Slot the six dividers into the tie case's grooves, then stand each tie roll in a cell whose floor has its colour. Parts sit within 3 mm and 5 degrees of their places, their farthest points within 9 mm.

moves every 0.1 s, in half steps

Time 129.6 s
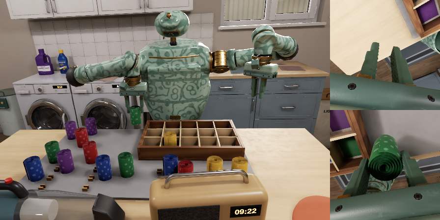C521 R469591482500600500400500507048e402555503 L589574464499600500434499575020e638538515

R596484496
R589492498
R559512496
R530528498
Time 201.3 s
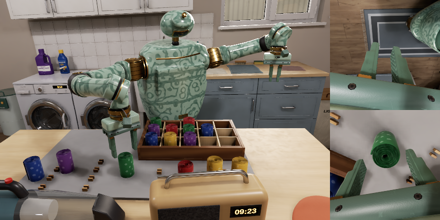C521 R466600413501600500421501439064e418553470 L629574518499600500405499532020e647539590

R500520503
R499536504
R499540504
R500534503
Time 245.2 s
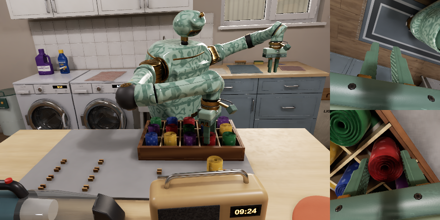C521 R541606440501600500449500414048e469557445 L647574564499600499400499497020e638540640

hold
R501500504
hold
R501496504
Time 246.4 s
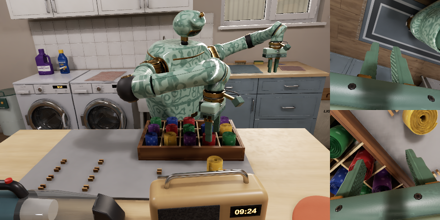C521 R540593420501600501449501414063e471550445 L647574564499600499400499497020e638540640

R495522408
R495524414
R495528439
R497530469
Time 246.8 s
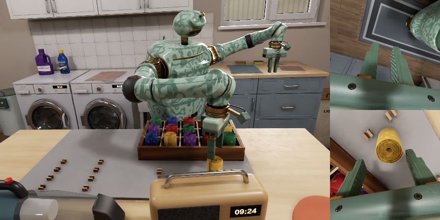C521 R539598404501600501449501414063e476551445 L648574564499600499400499497020e638540641

R498520490
hold
hold
R500518506
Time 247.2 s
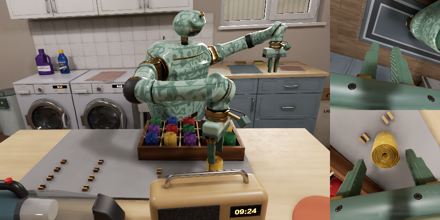C521 R539600403501600500449500414063e476552444 L647574564499600499400499497020e638540640

R501536504
R501542504
R500534506
R500520506
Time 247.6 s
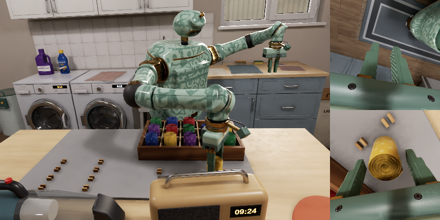C521 R539609402501600500449500414063e476555444 L647574564499600499400499497020e638540640

R500506506
hold
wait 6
R499498507499500501480
hold
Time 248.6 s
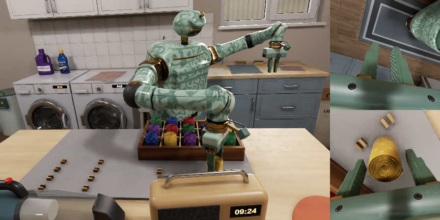C521 R539609402501600499449500414052e476556444 L647574564499600499400499497020e638540640

R500500506500500500500
hold
R500486506
R500460506500500500494
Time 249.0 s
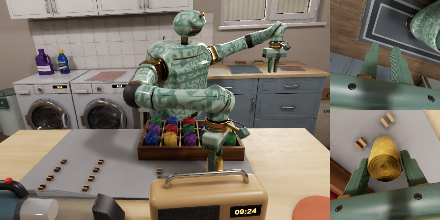C521 R539607402501600500449500414049e476555444 L647574564499600499400499497020e638540640

R502434516
R502416530
R503416551
R505432575
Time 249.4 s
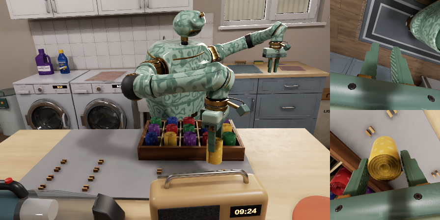C521 R539591408501600499449500414049e475548445 L647574564499600499400499497020e638540640

R507456590
R508474603
R508484606
R508488609
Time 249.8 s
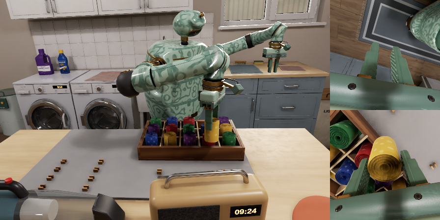C521 R540584428501600499449499414049e471546446 L647574564499600499400499497020e638540640

R510490610
R510492610
R508490609e506518497
R510490610e511516497
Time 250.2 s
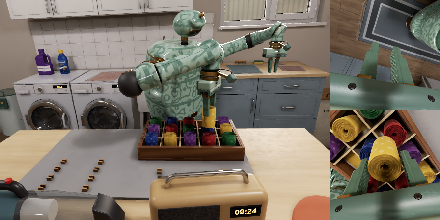C521 R541581450501600499449500414049e474547445 L647574564499600499400499497020e638540640

R510496607
R511502606
R510520593
R508544572
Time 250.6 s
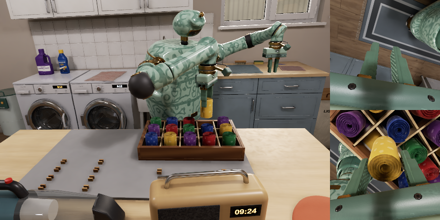C521 R542582471501600499449500414049e483548444 L647574564499600499400499497020e638540640

R505556549
R503552528
R502536513
R501518507
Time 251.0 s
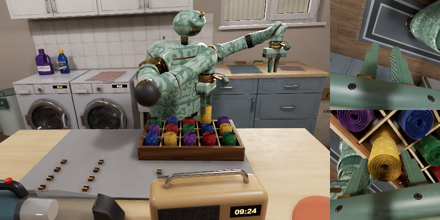C521 R543592477500600500449500414049e486555444 L647574564499600499400499497020e638540640

hold
hold
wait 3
R504500504
hold
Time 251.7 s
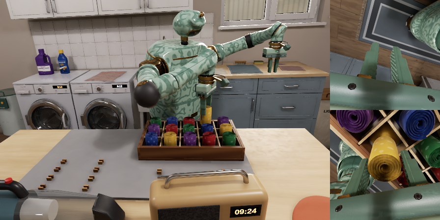C521 R543593477500600500449501414049e485556444 L647574564499600499400499497020e638540640

hold
hold
R501520507
R501540507
R503550506
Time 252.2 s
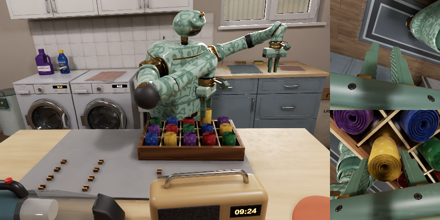C521 R543597477500600500449501414049e485558444 L647574564499600499400499497020e638540640

R503550506
R501540504
R501526504
R503512506
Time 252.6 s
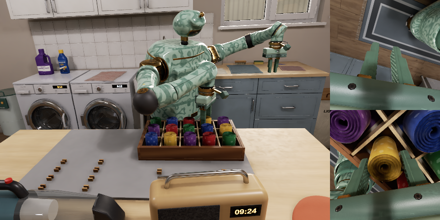C521 R543606477500600500449501414049e484563445 L647574564499600499400499497020e638540640

hold
hold
R503502506500500500515
hold
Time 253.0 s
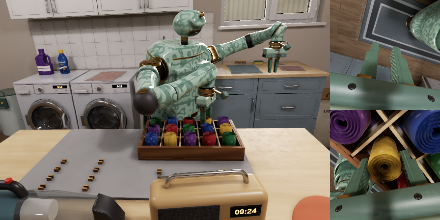C521 R543606477500600500449501414060e484563445 L647574564499600499400499497020e638540640

hold
hold
R500496506
R500476506
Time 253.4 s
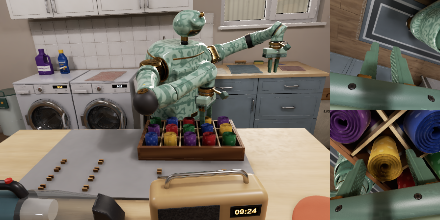C521 R543605477500600500449501414064e484563445 L647574564499600499400499497020e638540640

R500454506
R493432507
R480422509
R456436510
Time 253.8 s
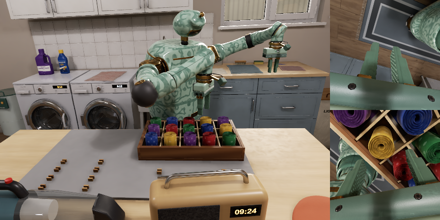C521 R540590478501600500449501414064e483555444 L648574564499600499400499497020e638540640

R439458513
R444474512
R461486512
R483494509
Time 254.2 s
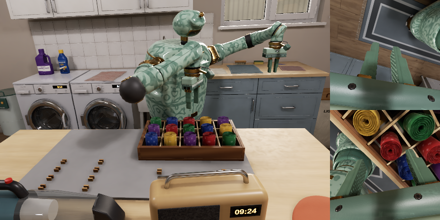C521 R528585479501600500449501414064e474551445 L647574564499600499400499497020e638540640

hold
hold
hold
hold
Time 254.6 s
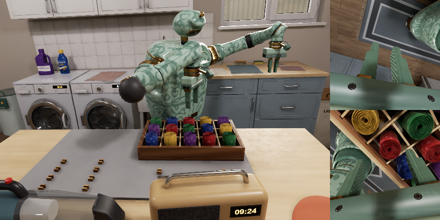C521 R528585479501600500449501414064e473551445 L647574564499600499400499497020e638540640

hold
hold
hold
hold
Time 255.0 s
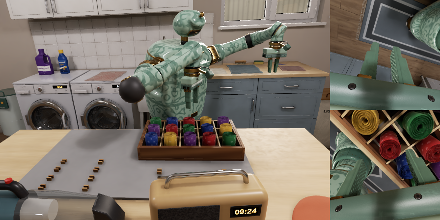C521 R528585479501600500449501414064e473551445 L647574564499600499400499497020e638540640

done
